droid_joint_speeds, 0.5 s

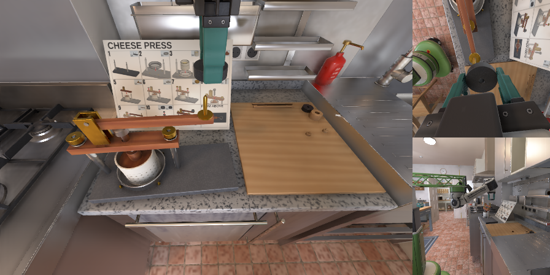R joints 40 113 -67 112 120 -100 -2, 765 107 306, 1 1 -100, 99 -15 1, 57. Torso joints 359. Base. Head -14 48. Camera 519 176 411, 65 -16 -74, -24 -97 0

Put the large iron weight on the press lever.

[-0.01, -0.02, -0.03, 0.11, -0.02, 0.07, 0.09, 0.53, -0.003, 0.000, 0.000, 0.000, 0.00, 0.00]
